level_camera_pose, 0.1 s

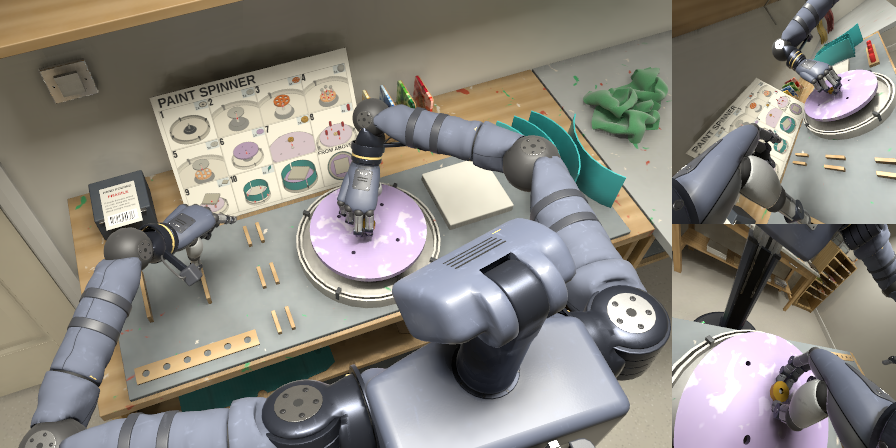R 31 1105 784, 1 100 0, -24 0 -97, 22, tips 14 28 124, 24 66 125, 6 64 125, -10 41 65, -21 39 59. L -256 1020 681, 13 97 21, -52 25 -82, 72, tips 15 13 123, 16 -105 124, 6 -43 74, -10 -40 67, -21 -39 60. Base. Camera 1199, -2 82 58, 100 3 0
R508776446501600500476500403022t500500500i500500500m500500500r500500500l500500500 L436755420513597521448525418072t500500500i500500500m500500500r500500500l500500500 B500500500

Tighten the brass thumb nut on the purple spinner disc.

R508776446500600500435500424007t503511497i499495499m500496498r500500497l501500498 Ll501501501
